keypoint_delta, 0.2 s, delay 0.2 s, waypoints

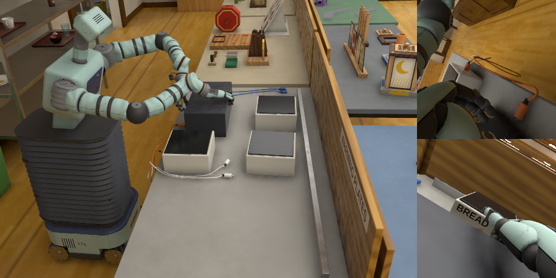R 22 844 1703, 27 92 27, 95 -22 -20, 0, tips 54 81 67, 20 68 88, 4 70 93. L -161 848 1712, 26 96 -10, 32 2 95, 30, tips 8 -17 104, 20 -59 105, 5 -59 105. Base. Camera 934, -3 51 86, 100 6 0

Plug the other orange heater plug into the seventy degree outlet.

R495501500503498501503498501t499500500i499488495m500499500 L488501482492502502504501508t505498500i500500500m500500500 B500500500
